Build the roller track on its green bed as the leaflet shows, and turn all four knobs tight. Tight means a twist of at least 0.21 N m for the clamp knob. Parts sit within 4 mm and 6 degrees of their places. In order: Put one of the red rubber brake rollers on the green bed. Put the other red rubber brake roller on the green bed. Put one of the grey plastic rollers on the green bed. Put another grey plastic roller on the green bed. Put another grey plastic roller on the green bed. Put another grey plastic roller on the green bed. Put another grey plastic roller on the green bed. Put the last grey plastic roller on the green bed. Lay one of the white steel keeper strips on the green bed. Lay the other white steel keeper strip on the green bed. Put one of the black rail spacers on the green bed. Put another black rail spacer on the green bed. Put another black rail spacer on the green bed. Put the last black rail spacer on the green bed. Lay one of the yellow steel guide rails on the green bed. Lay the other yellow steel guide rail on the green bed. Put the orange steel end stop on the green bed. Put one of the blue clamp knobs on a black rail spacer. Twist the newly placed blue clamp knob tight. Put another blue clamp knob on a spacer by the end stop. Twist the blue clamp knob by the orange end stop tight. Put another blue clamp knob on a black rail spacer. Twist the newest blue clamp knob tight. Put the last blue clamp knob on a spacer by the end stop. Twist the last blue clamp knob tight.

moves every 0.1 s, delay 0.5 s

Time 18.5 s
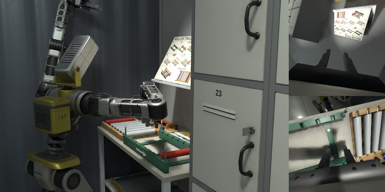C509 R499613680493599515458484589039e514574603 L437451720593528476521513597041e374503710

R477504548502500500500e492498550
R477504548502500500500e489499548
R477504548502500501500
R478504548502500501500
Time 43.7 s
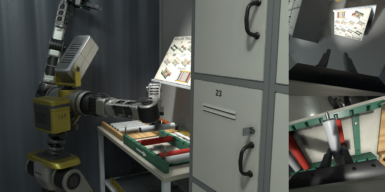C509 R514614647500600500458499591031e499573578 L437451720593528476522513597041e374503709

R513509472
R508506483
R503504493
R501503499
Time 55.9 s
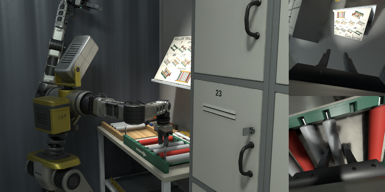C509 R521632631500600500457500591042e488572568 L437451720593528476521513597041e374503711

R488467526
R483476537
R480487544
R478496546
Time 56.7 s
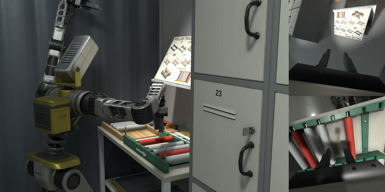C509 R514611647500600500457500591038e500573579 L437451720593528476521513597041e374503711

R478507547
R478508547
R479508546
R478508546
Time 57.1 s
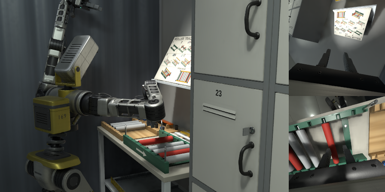C509 R504612668500600500457500591038e512574598 L437451720593528476521513597041e374503710

R478508546
R478508546e495499551
R479507546
R479507546
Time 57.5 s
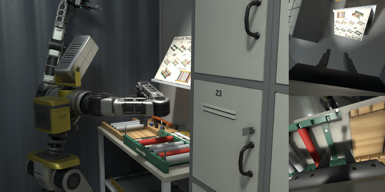C509 R496615686500600500458500591038e517575616 L437451720593528476521513597041e374503710

R478509546
R479509545
R480508544
R482507538
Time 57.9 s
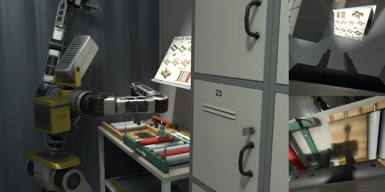C509 R486619709500600500458500591038e516576645 L437451720593528476521513597041e374503710

R487506529
R493505517
R497504507
R500504502
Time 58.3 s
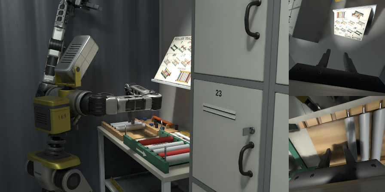C509 R476623729500600500458500591038e508577665 L437451720593528476521513597041e374503710

R501503500
hold
hold
R501506500
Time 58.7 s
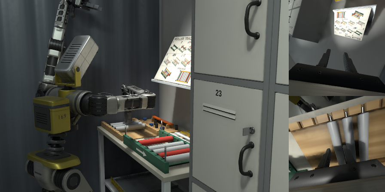C509 R472625738500600500458500591038e503578673 L437451720593528476521513597041e374503710

R501512500
R501516500
R501517500
R500515500
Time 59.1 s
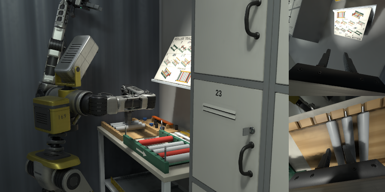C509 R473626738500600500458500591038e503578673 L437451720593528476521513597041e374503710

R500511500
R500506500
hold
hold
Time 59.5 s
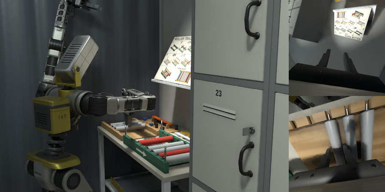C509 R473632738500600500457500590038e503581672 L437451720593528476521513597041e374503710

hold
R500500500500500500462
hold
hold
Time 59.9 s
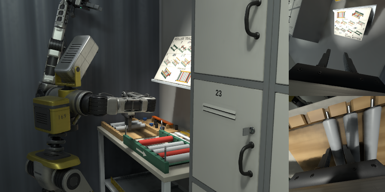C509 R473635738500600500457500590038e503583672 L437451720593528476521513597041e374503710

hold
R500494499
R501484499
R504474493
R508467483
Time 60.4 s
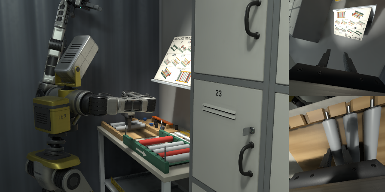C509 R473635738500600500457500591031e503583672 L437451720593528476521513597041e374503710

R513464472
R517467462
R519472457
R521476455499500500500
R522479453e515482454
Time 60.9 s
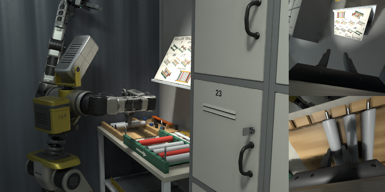C509 R474627736500600500457500591031e506578669 L437451720593528476521513597041e374503710

R522481452e513482449
R522486451 Le500500501
R524492451
R524499451
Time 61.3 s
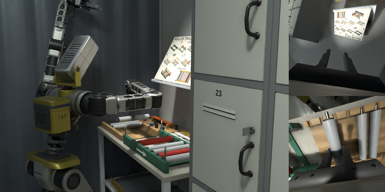C509 R482614719500600501457499591031e514573653 L437451720593528476522513597041e374503710

R524505450
R523510450
R523514452
R522517453
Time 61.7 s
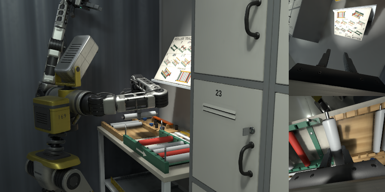C509 R491607698500600500457499590031e518569629 L437451720593528476521513597041e374503710

R522518453
R522518453
R521519455
R518517461
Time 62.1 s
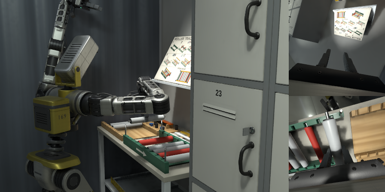C509 R500609678500600500457500590031e516572610 L437451720593528476521513597041e374503710

R513513471
R508509482
R504506493
R501504499
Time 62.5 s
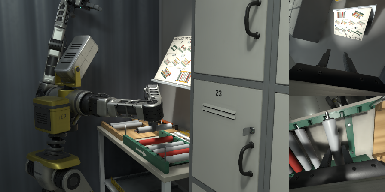C509 R511618655500600500457500590031e502574582 L437451720593528476522513597041e374503710

hold
R499501500
hold
hold
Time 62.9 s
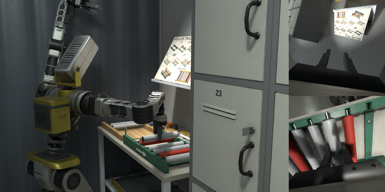C509 R515623644500600500457500590031e496573575 L437451720593528476522513597041e374503710

hold
R500504501
R499509501
R499513500
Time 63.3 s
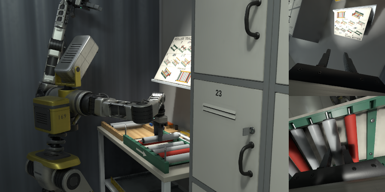C509 R516625644500600500457500590031e496573575 L437451720593528476521513597041e374503710

R499513500
R500511500
R500508500
R500504500
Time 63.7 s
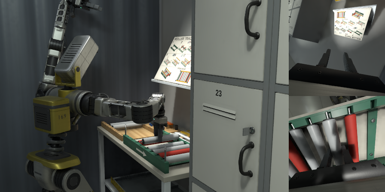C509 R516626644500600500457500590031e496573575 L437451720593528476521513597041e374503710

hold
hold
R500500500500500500511
hold
